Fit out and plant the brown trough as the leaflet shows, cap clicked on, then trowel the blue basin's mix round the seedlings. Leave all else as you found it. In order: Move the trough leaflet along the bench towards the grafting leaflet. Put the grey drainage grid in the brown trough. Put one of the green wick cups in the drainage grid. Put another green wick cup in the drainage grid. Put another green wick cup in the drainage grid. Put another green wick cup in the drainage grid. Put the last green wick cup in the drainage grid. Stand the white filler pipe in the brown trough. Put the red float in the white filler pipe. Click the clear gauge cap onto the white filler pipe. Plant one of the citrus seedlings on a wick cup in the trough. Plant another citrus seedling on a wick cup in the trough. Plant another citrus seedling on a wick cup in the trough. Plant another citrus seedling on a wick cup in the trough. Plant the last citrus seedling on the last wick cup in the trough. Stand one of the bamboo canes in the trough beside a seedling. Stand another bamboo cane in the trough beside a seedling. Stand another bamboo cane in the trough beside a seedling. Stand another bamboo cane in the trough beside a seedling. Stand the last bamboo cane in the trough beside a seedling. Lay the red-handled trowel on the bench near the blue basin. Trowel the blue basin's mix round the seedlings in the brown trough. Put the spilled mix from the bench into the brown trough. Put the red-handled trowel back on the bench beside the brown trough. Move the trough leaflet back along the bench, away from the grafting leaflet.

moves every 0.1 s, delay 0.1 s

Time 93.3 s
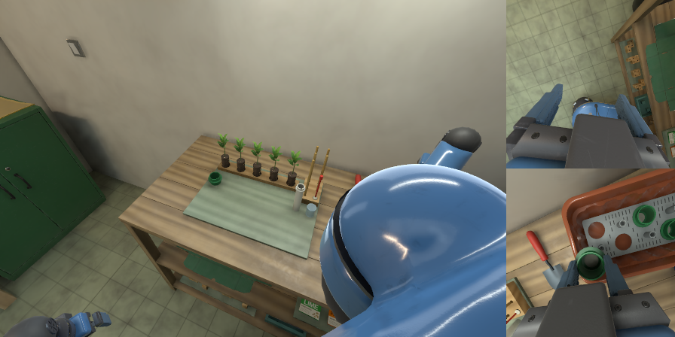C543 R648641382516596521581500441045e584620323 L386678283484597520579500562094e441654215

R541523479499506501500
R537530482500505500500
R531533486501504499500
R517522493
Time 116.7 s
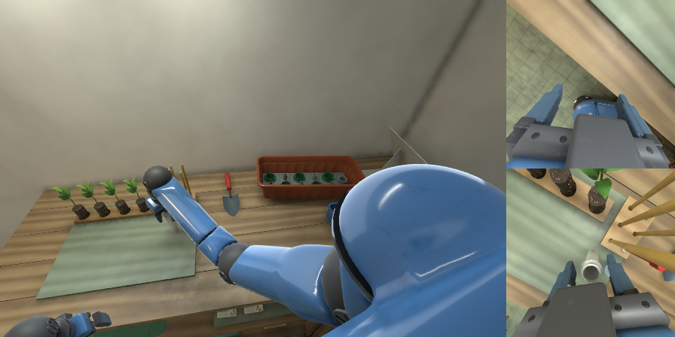C543 R419665371481597517566500575055e488634312 L386678283484597520579500562094e442654215

R500499500500500500460
hold
hold
R500500500500500500460
R500500500500500500490
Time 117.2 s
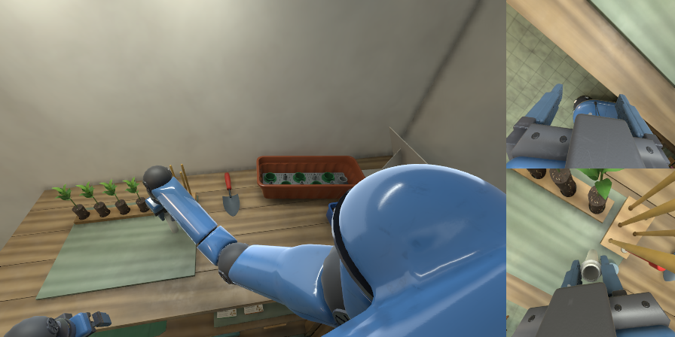C543 R419665371481597517566500575034e488634312 L386678283484597520579500562094e442654215

R500500500500500500490
R500500500500500500490
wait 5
R501487500
R501475500
R504469502501501501500
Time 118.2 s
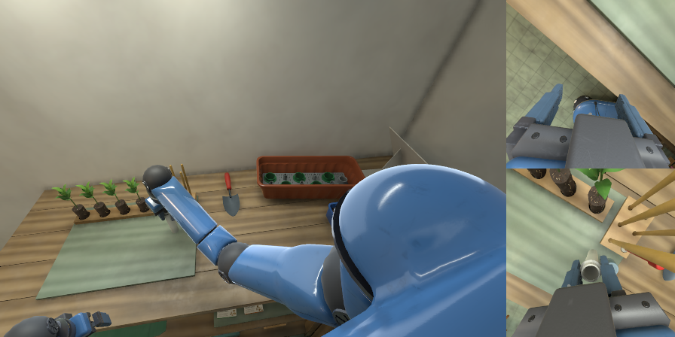C543 R419663371481597517566500575034e488633312 L386678283484597520579500562094e442654215

R511470505501502501500
R527478512502505502500
R542488519502509503500
R549494523503510503500
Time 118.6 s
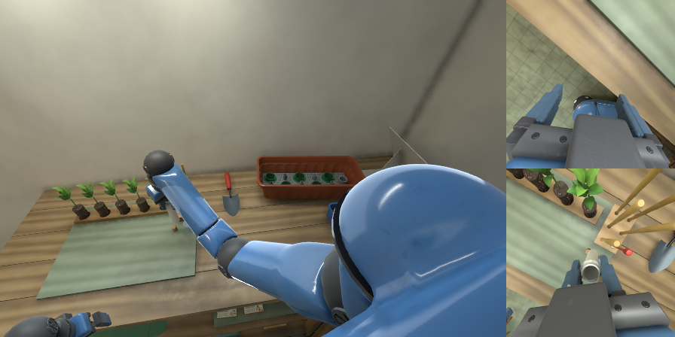C543 R425650374479596520569500572034e489633315 L386678284484597520579500562094e442654215

R549495525503510503500
R548495525503510502500
R548494525504510502500
R548492525504511502500
